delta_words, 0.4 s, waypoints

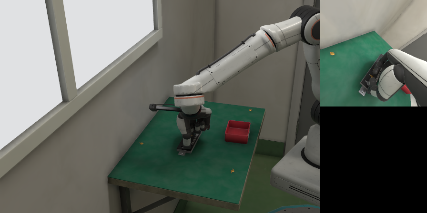R 66 757 1164, 1 100 0, 16 0 99, 3, tips 24 48 155, 25 84 156, 10 62 97, -14 58 87, -31 57 79. Camera 767, -2 46 89, 100 4 0

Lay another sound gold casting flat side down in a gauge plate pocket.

R right 3 up 12 near 4 ccw 2 open 1t500499500i500500500m500500503r500500503l500499502
